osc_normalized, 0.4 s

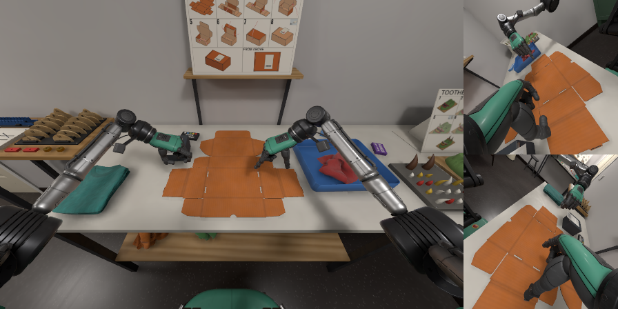R 511 -147 110, 0 0 -100, 0 100 0, 71, tips 15 -12 123, 15 104 124, 6 43 78, -10 40 67, -21 38 62. L 529 196 105, 0 -16 -99, -1 99 -16, 21, tips 16 -21 107, 17 -72 108, 6 -44 74, -10 -40 66, -22 -39 60. Base. Head 0 38. Camera 126 0 535, 73 0 -69, 0 -100 0

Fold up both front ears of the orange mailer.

[-0.089, -0.044, -0.051, 0.041, 0.001, 0.000, -0.11, 0.000, 0.078, 0.009, -0.001, -0.096, 0.006, 0.002, 0.008, -0.004, 0.000, 0.000, 0.000, 0.000, 0.012, -0.015, -0.106, -0.017, -0.045, 0.000, 0.000, 0.000, 0.55, 0.000, 0.000, 0.000, 0.000, 0.000, 0.000, 0.000, 0.000, 0.000, 0.000, 0.000, 0.000, 0.000, 0.000, 0.000, 0.000, 0.000, 0.000, 0.000, 0.000]
